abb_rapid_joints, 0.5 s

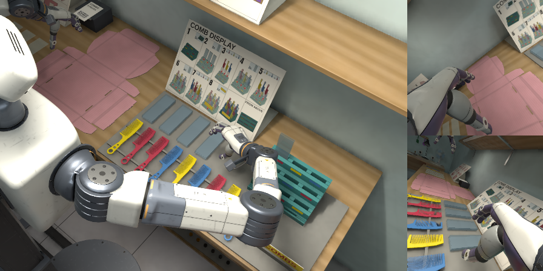R joints 72 58 -107 82 -6 40 83, 536 -215 133, 0 50 -86, 47 76 44, 69, tips 15 5 124, 24 88 125, 7 89 126, -10 41 66, -21 39 59. L joints 84 91 -85 124 67 -59 40, 468 391 295, 0 0 -100, -100 0 0, 96, tips 15 12 123, 21 -106 124, 4 -106 125, -13 -107 122, -28 -104 102. Torso joints 796. Camera -146 -618 1272, 48 33 -81, 61 -79 4
T_ROB_R: MoveAbsJ [71.9,57.9,-107.0,81.8,-6.1,39.7,82.7], vmax, fine, tool0;
T_ROB_R: g_MoveTo 68.6;
T_ROB_R: Set_thumb [14.5,4.8,124.5];
T_ROB_R: Set_index [23.9,88.3,125.3];
T_ROB_R: Set_middle [6.6,88.5,125.6];
T_ROB_R: Set_ring [-9.7,40.6,65.9];
T_ROB_R: Set_little [-21.3,39.0,59.3];
T_ROB_L: MoveAbsJ [83.7,90.8,-85.0,124.1,66.6,-58.9,40.0], vmax, fine, tool0;
T_ROB_L: g_MoveTo 96.0;
T_ROB_L: Set_thumb [15.1,12.0,123.1];
T_ROB_L: Set_index [21.1,-105.6,124.2];
T_ROB_L: Set_middle [4.0,-106.2,125.3];
T_ROB_L: Set_ring [-12.6,-106.9,121.5];
T_ROB_L: Set_little [-28.1,-104.4,102.2];
Set_torso [795.6];

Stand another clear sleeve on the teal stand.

T_ROB_R: MoveAbsJ [81.2,35.5,-122.1,70.5,-28.0,39.6,88.2], vmax, fine, tool0;
T_ROB_R: g_MoveTo 68.7;
T_ROB_R: Set_thumb [14.7,4.5,124.4];
T_ROB_R: Set_index [23.9,88.4,125.3];
T_ROB_R: Set_middle [6.5,89.3,125.5];
T_ROB_R: Set_ring [-9.8,40.4,65.2];
T_ROB_R: Set_little [-20.8,39.1,58.9];
T_ROB_L: MoveAbsJ [83.7,90.9,-85.0,124.3,66.5,-58.9,40.1], vmax, fine, tool0;
